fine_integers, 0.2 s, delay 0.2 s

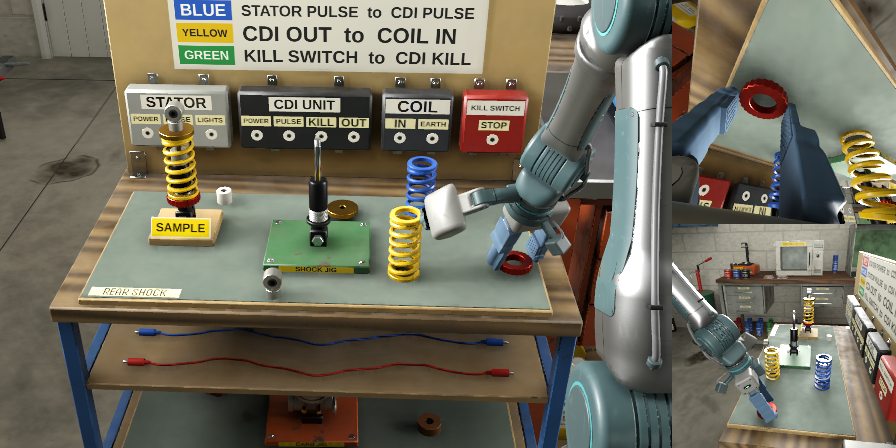R 535 -85 41, 41 7 -91, -8 100 4, 54. Base. Camera -477 437 777, 83 -21 -52, -25 -97 0
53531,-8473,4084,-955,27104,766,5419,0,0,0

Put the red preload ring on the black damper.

54503,-6214,11953,-3816,26914,1386,4433,21,13,-1
